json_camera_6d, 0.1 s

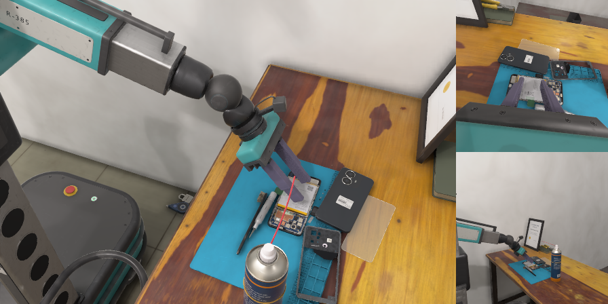R 155 75 992, 61 70 36, -39 67 -64, 46. Camera 815, 0 -68 -73
{"arm": {"position": [0.155, 0.075, 0.992], "rotation": [0.691, -0.248, -0.679, -0.387, 0.666, -0.638], "gripper": 0.046}}

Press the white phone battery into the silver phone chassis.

{"arm": {"position": [0.143, 0.043, 0.966], "rotation": [0.691, -0.248, -0.679, -0.387, 0.666, -0.637], "gripper": 0.086}}
